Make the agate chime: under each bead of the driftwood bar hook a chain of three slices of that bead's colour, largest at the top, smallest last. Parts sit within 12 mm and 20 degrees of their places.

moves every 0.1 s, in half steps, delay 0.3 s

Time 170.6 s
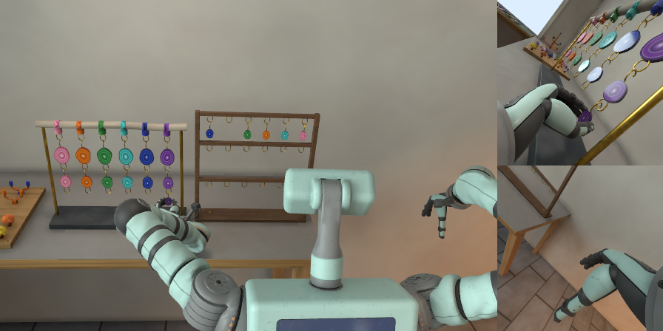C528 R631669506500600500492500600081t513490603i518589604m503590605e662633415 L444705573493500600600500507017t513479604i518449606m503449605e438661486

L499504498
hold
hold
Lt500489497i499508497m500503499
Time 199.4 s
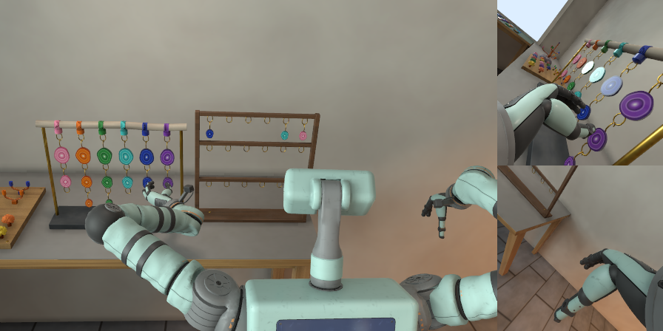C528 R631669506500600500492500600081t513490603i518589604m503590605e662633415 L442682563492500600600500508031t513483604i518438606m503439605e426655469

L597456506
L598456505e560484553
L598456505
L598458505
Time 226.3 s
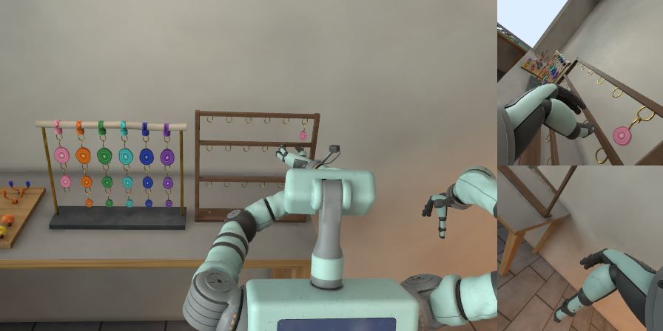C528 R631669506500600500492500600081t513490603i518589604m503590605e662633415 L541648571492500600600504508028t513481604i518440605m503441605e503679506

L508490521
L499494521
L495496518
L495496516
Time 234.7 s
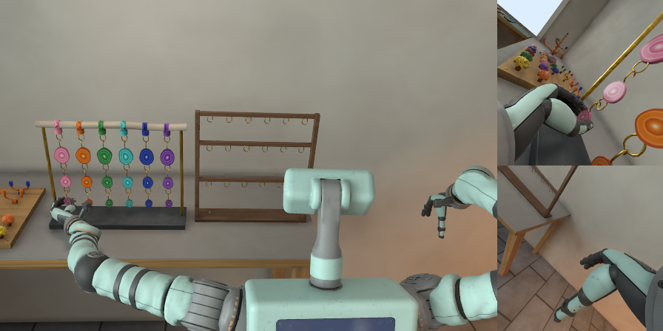C528 R631669506500600500492500600081t513490603i518589604m503590605e662633415 L364704567493500600600500507016t513476604i518448605m503446605e419684461

L502508499
L502504499
hold
hold
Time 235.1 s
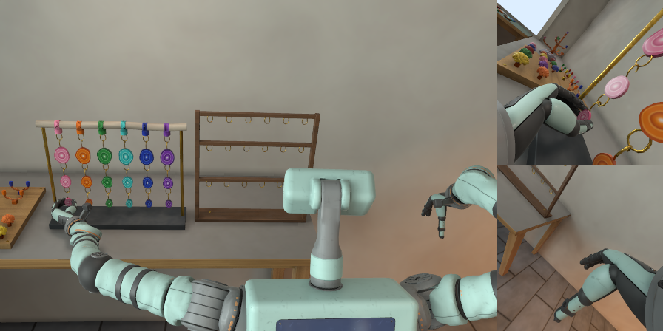C528 R631669506500600500492500600081t513490603i518589604m503590605e662633415 L364707568493500600600500507016t513476604i518448605m503446605e420686463

hold
hold
hold
L502494495
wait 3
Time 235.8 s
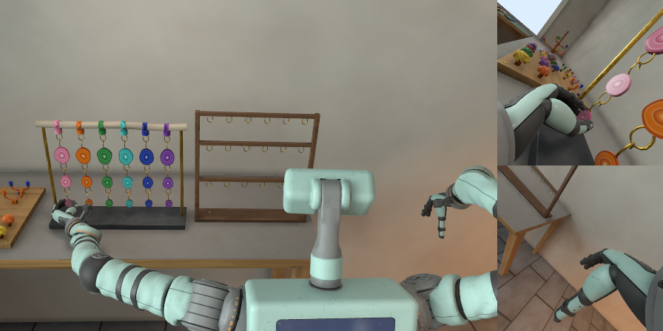C528 R631669506500600500492500600081t513490603i518589604m503590605e662633415 L364707568493500600600500507016t513476604i518448605m503446605e421687464

hold
Lt501491498i499506498m501503499
Lt500497500i500502500m500501500
Lt500501500i500499500m500499500
L501496497t500501500i500499500m500498500
Lt500501500i500498500m500498500
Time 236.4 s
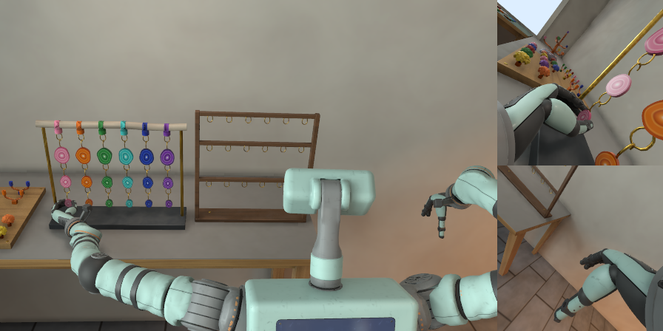C528 R631669506500600500492500600081t513490603i518589604m503590605e662633415 L364707568493500600600500507017t513476604i518447605m503446605e421687463

Lt500502500i500497500m500497500
Lt500506500i500493500m500494500
Lt500511500i500488500m500489500
Li500489500
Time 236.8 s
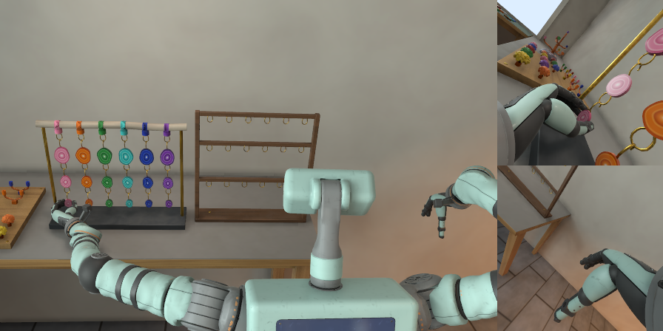C528 R631669506500600500492500600081t513490603i518589604m503590605e662633415 L364707568493500600600500507021t512478605i518445605m503444605e421687463

hold
Lm500495500
Lm501496500
hold
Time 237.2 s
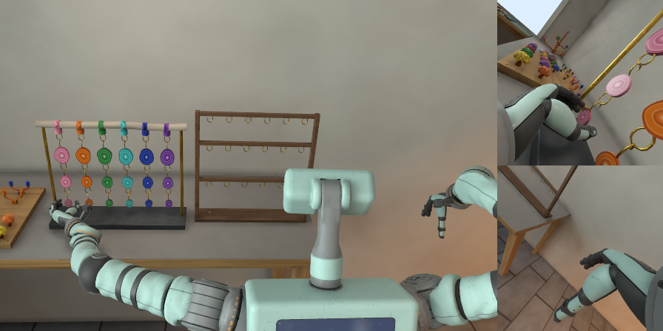C528 R631669506500600500492500600081t513490603i518589604m503590605e662633415 L364707568493500600600500507041t512488605i518434606m503435605e421687463

Lm501496501
hold
L502494495m500496501
L501494493
L502496490m500497500
L502496486
L504496480m500501500
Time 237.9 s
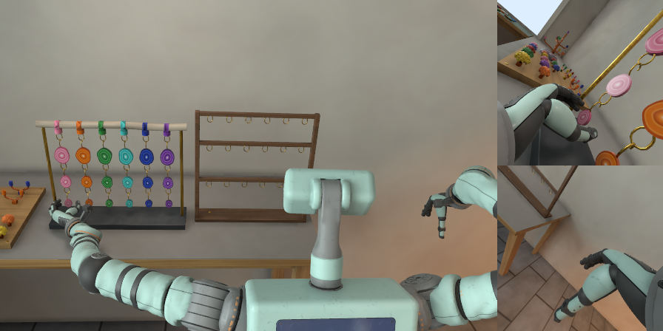C528 R631669506500600500492500600081t513490603i518589604m503590605e662633415 L364707567492500600600500508045t512489605i518432605m504432605e420686463

L505494473m500502500
L505492460e485474469
L505486446
L506474439m500501500
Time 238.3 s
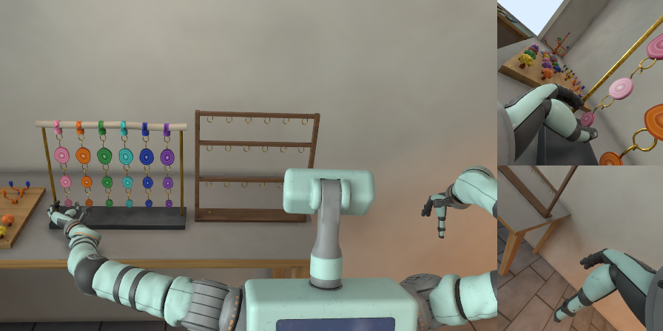C528 R631669506500600500492500600081t513490603i518589604m503590605e662633415 L364707565493500600600500507046t512489605i518432605m504429605e419685460

L506462435
L507454437
L506454444
L504462458
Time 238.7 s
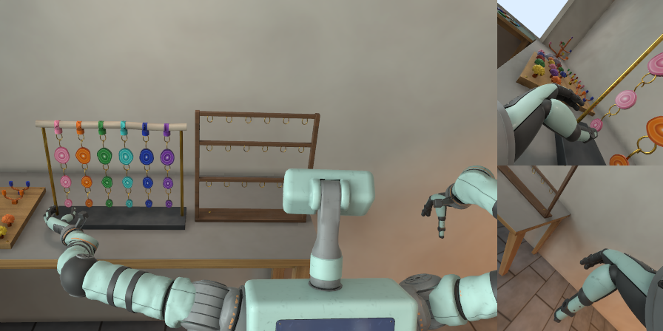C528 R631669506500600500492500600081t513490603i518589604m503590605e662633415 L365705554492500600600500508045t512489605i518432605m504431605e415677450

L503472474
L503484487
hold
hold
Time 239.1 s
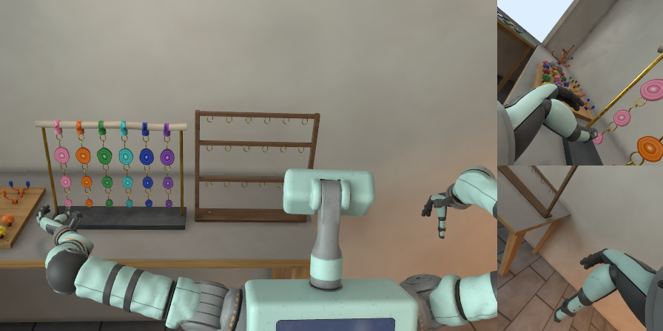C528 R631669506500600500492500600081t513490603i518589604m503590605e662633415 L366696542492500600600500508045t512489605i518432605m504432606e414665440

hold
hold
hold
L501496497
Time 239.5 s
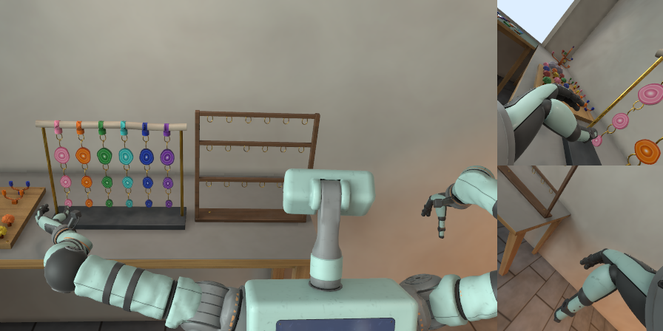C528 R631669506500600500492500600081t513490603i518589604m503590605e662633415 L366695541493500600600500507045t512489605i518432605m504432606e414663438

hold
hold
hold
hold
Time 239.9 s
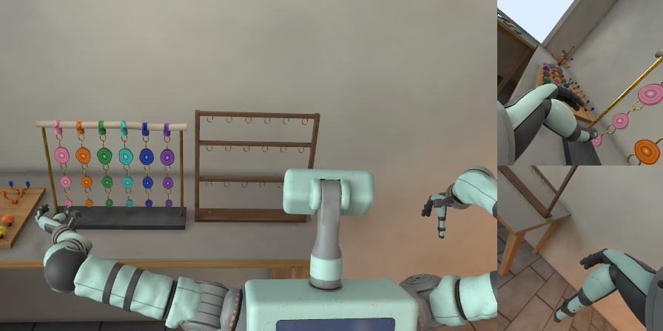C528 R631669506500600500492500600081t513490603i518589604m503590605e662633415 L366695541493500600600500507045t512489605i518432605m504432606e414663438

hold
hold
hold
hold
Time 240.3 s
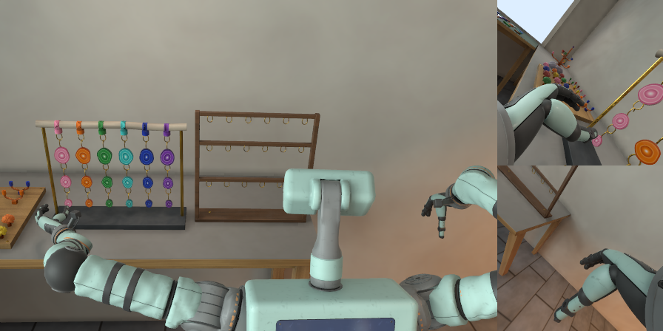C528 R631669506500600500492500600081t513490603i518589604m503590605e662633415 L366695541493500600600500507045t512489605i518432605m504432606e414663438

done
